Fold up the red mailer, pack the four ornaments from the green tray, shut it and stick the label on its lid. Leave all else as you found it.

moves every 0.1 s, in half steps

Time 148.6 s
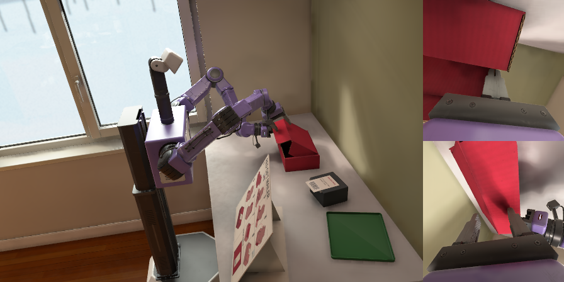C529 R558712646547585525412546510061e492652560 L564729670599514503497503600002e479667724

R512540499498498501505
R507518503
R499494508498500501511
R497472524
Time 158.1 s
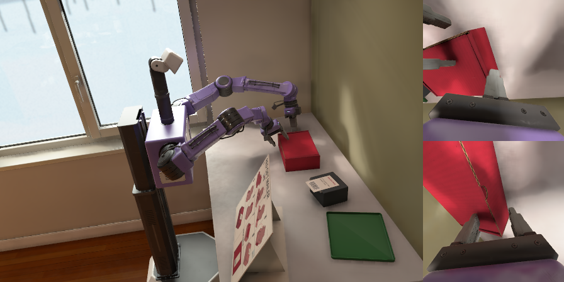C529 R556739658548585522412546512066e495661576 L577736676507597475548518586000e491675710

R508416473505506507500e494472460 L472430495505508487507e466454539
R513420445507512510500e498474441 L444450486509518474500e439446577
R519428423510520515487e500478427 L421472477512526462505e418446599
R527424403514526520500 L410484451516534452500e412448594
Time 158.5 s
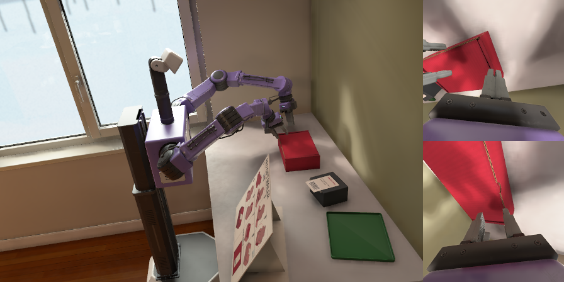C529 R557726653545586522411542518041e494657569 L571727675515596478554510583005e484668718

R532414382516532523487 L403490417517538444506e420452571
R539402368518536526500 L407492377517542441500e444454535
R545394359520538528486 L417496350516542442503e471452496
R554388362522540531500 L430498334515540445500e495450462
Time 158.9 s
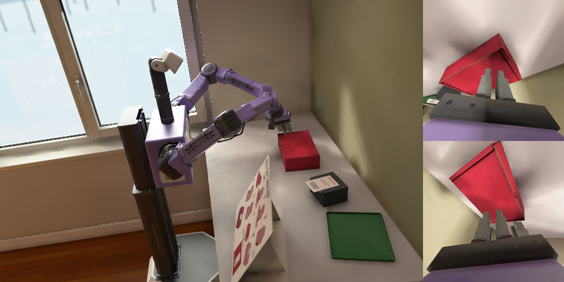C529 R563713635538589523411529537014e493654554 L558726661539590482568484571014e474660725

R561388364520540532486 L441500329515540448503e515448434
R569384371523542533500 L452502326516538450500e529452409
R569384376522542531500 L461500322515538448503e539460392
R555406401518534526500 L474502320517538447500e548476376
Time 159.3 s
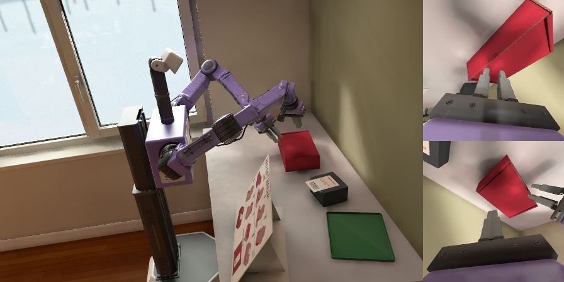C529 R572695615528592526418509557000e492654547 L550726635559578480573459555020e477653714

R536440436 L489502317517538447503e552494366
L502504315517540447500e555512359
L513502313515538445503e552528354
L517502312515538445500
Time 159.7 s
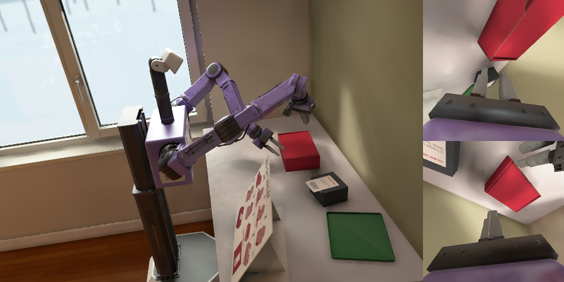C529 R577688607524593529424500565000e493655549 L549726608573563473568436536026e485652693

L520502313514538444503
L522502311514538444500
L520502313515538445500
L515500350512530455500
